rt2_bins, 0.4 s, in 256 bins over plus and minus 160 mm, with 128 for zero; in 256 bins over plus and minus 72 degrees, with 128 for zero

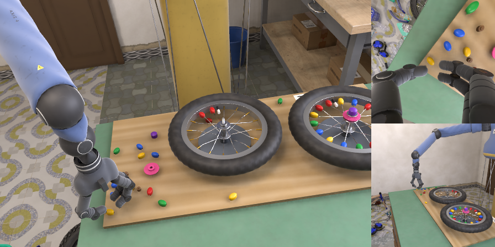R 801 -484 48, 0 1 -100, -46 89 1, 22, tips 0 -23 158, 15 21 160, -15 21 160. Camera 1359 -313 789, -74 9 -67, 22 97 -11

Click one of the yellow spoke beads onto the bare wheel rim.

0 131 124 127 128 128 128 219 128 128 128 128 128 128 128 128 128
